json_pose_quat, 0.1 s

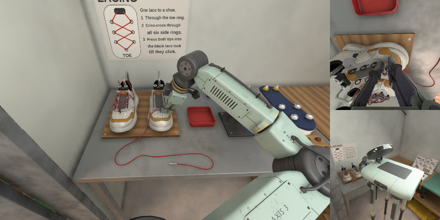R 686 -172 110, 35 20 -92, -90 33 -27, 14. Base. Head -17 41. Camera 236 -25 518, 72 -22 -66, -29 -96 0
{"arm": {"position": [0.686, -0.172, 0.110], "rotation": [0.204, -0.579, 0.789, -0.024], "gripper": 0.014}, "base": [0.000, 0.000, 0.000], "head": [-0.299, 0.722]}

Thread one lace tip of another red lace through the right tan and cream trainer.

{"arm": {"position": [0.690, -0.171, 0.101], "rotation": [0.190, -0.563, 0.804, 0.004]}}
